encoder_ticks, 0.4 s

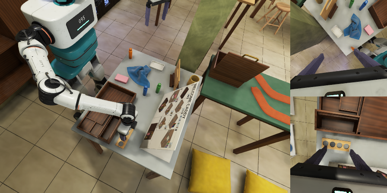R joints 93 36 -115 61 -76 72 23, 584 -316 68, 0 -1 -100, 1 100 -1, 97. L joints 139 55 -122 94 116 -98 3, 440 340 339, 0 0 -100, -50 -87 0, 128. Torso joints 386. Base. Camera 712 -567 935, -13 50 -86, 91 41 10
3109,2453,742,2744,1178,2862,2312,97,3627,2679,658,3122,3372,932,2084,128,386,0,0,2048

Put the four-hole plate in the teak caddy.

3102,2479,740,2759,1171,2853,2302,97,3627,2679,658,3123,3371,932,2084,128,387,0,0,2048
